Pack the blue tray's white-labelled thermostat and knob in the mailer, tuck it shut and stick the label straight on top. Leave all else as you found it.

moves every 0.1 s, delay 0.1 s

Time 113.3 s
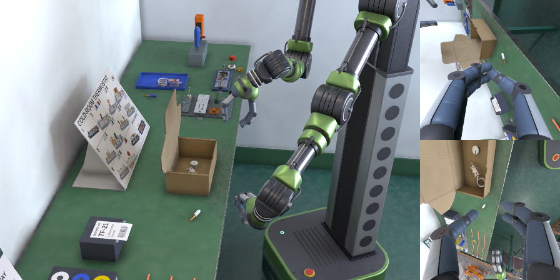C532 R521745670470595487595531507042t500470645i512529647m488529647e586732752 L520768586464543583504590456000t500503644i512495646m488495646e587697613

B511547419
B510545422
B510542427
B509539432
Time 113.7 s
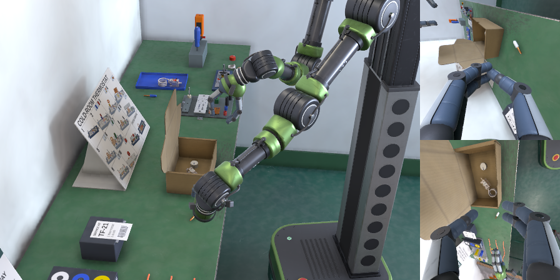C532 R510745678468595495594531484042t500470645i512529647m488529647e592732742 L489768596485543589494590456000t500503644i512495646m488495646e561698607

B508535439
B506531447
B505526455
B504521464
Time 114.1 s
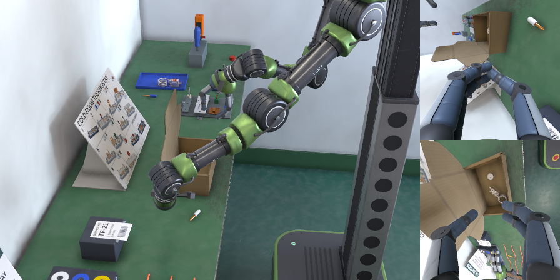C532 R503745686467595501589531467042t500470645i512529647m488529647e596732734 L468768609501543590486590458000t500503644i512495646m488495646e540698607

B503515473
B502509484
B501504493
hold
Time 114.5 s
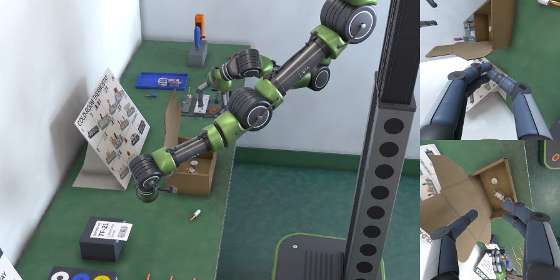C532 R500745690468595503586531460042t500470645i512529647m488529647e597732731 L459768617509543590483590459000t500503644i512495646m488495646e531698609

hold
hold
hold
hold
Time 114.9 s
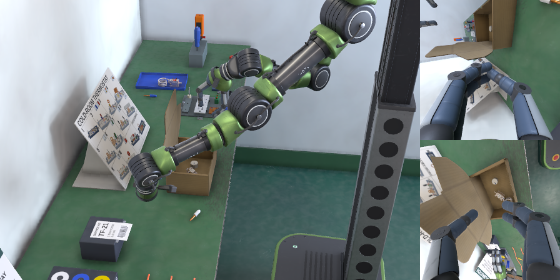C532 R501745690467594503586531460042t500470645i512529647m488529647e597732730 L459768617509543590482590459000t500503644i512495646m488495646e531698608

hold
hold
hold
hold
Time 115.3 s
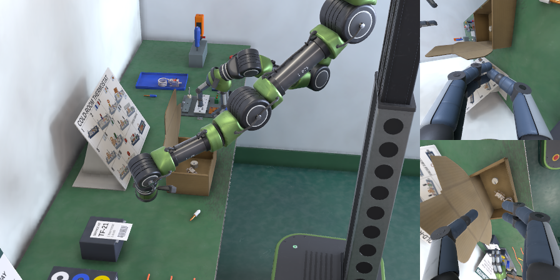C532 R500745690468595503586531460042t500470645i512529647m488529647e597732730 L459768617509543590482590459000t500503644i512495646m488495646e530698608

R498493501t500505500i500494499m500495500 L504498511498499502500
R494487502 L506499521496498504500
R489479502t500505500i500494500m500495500 L508499529495497505500
R485473503500501500500t500505500i500495500m500495500 L508498529495496505500
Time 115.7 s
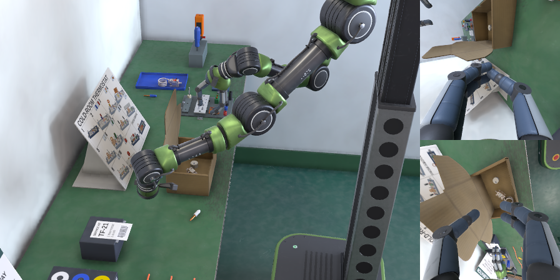C532 R499742690468595504586531460034t500474645i512525646m488526647e596731730 L459768620507545589481588457000t500503644i512495646m488495646e534704611

R482467504t500505500i500495500m500495500 L506498522496497504500
R478462504t500505500i500495500m500495500
R473461505500501500500t500505500i500495500m500495500 L502499505
R468462505t500505500i500495500m500495500
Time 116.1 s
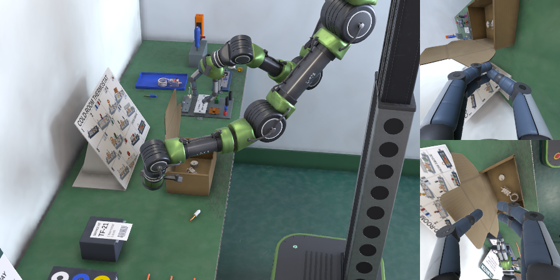C532 R493732691468595504586531459024t500479645i512519647m488520647e588728726 L461768627502550587479585452000t500503644i512495646m488495646e543714618

R462469506t500505500i500495500m500495500
R458477507500501500500t500505500i500495500m500495500
R458489507500501499500t500505500i500495500m500495500
R461499507499501497500t500505500i500495500m500495500
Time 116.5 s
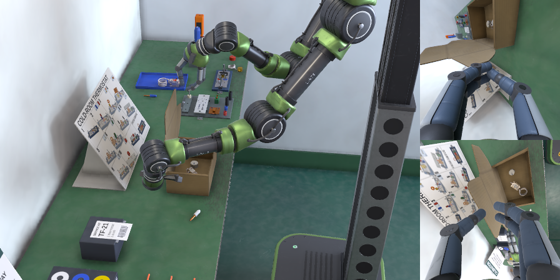C532 R479722693468595504586530458012t500485645i512514647m488515647e577721722 L460768627502549587479585452000t500503644i512495646m488495646e543715618

R470509506499500495500t500505500i500495500m500495500
R481515504498500493500t500505500i500495500m500495500
R491517503499500493500t500505500i500495500m500495500
R497515501499500494500t500505500i500495500m500495500
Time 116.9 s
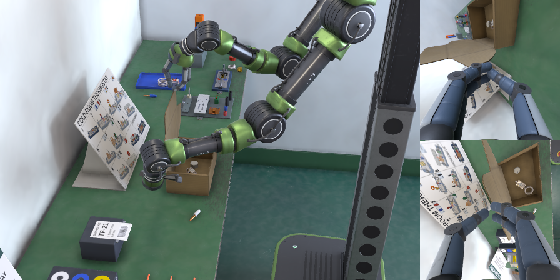C532 R470725694475597503587524458001t500491645i512509647m488509647e568715721 L460768627502549587479585452000t500503644i512495646m488495646e543715619

R501513501499500496500t500501499i500498499m500499499
R502511501t500505498i500495498m500496498
R503508501t500509496i500492497m500493497
R503506501t500512494i500490496m500490496
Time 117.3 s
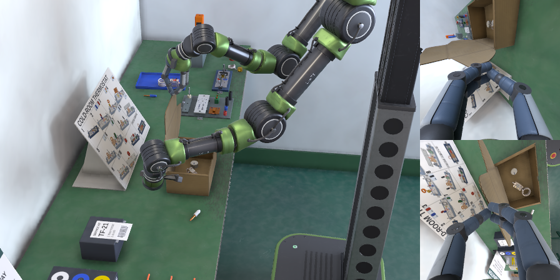C532 R469730694479598503588520457000t500494645i512505646m488506646e567715721 L461768627502549587479585452000t500503644i512495646m488495646e544715619

R506503500t500510495i500492496m500492497
R509502500t500502499i500498499m500499500
R516504499t500503499i500497499m500498500
R523507498t500508496i500494497m500495498
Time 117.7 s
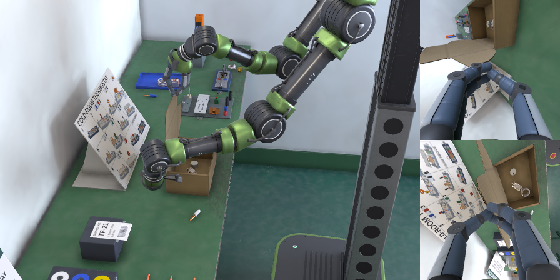C532 R471731694479598502588520457000t500496644i512503646m488503645e568716722 L461768627502549587479585452000t500503644i512495646m488495646e543715618

R526510498t500511495i500492496m500494498
R526512498
R525514498
R524517498
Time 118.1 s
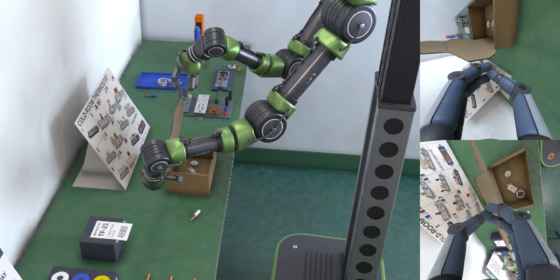C532 R478732693478598502588521457000t500495644i512502645m488502644e573719722 L461768627502549587479585452000t500503644i512495646m488495646e543715618

R525524498
R527532498
R527542498
R524545498
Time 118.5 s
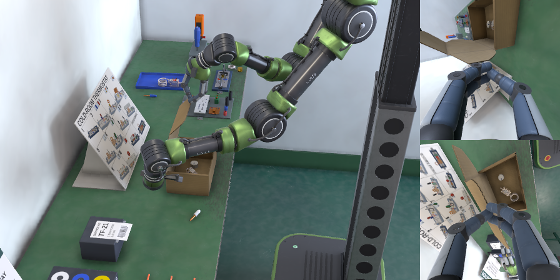C532 R487738692479598502588520458000t500497644i512503645m488502644e579723724 L461768627502549587479585452000t500503644i512495646m488495646e543714618

R517546499
R509545500
R499542501t500505498i500494497m500496498
R493538502t500504498m500497499
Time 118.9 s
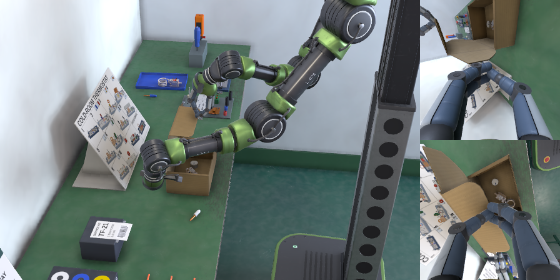C532 R491753691479598502588520457000t500498643i512504646m488503645e587728727 L461768627502549587479585452000t500503644i512495646m488495646e543715618

R497527502t500505498m500496499
R508515501t500504498i500495498m500497499
R523506500t500503499i500496499m500498499
R536502501t500504498i500495498m500497498
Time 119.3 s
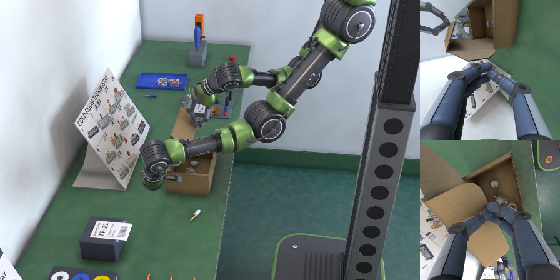C532 R491761691479598503588520457000t500497644i512504646m488503646e589729728 L460768627502549587479585452000t500503644i512495646m488495646e543715618

R543500505t500506497i500494498m500495498
R543499511t500507496i500493497
R532499511t500508496i500492497m500494498
R518499508t500509495i500492496m500493497
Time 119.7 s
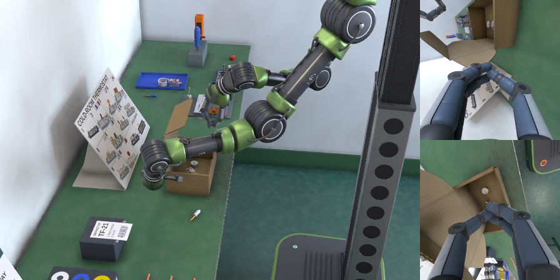C532 R504761693479598502588520457000t500497644i512503646m488503645e598732733 L461768627502549587479585452000t500503644i512495646m488495646e543715618

hold
Ri500492496m500493497
Rt500505498i500496498m500496498
Rt500500501i500499500m500501500
